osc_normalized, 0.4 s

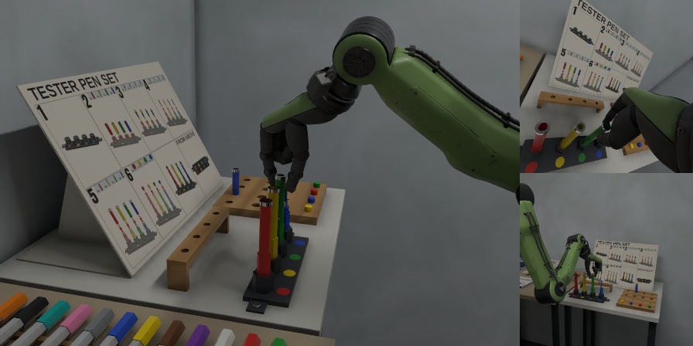R 454 -264 983, 3 -1 -100, 91 -42 3, 8, tips 15 30 125, 16 62 126, 7 44 75, -10 41 66. Camera 269 366 1208, 31 -90 -31, -94 -34 3

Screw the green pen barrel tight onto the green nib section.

[0.000, 0.000, 0.000, 0.000, 0.000, 0.000, 1.00, -0.041, 0.056, 0.001, 0.049, -0.051, -0.002, 0.000, 0.000, 0.000, 0.000, 0.000, 0.000]
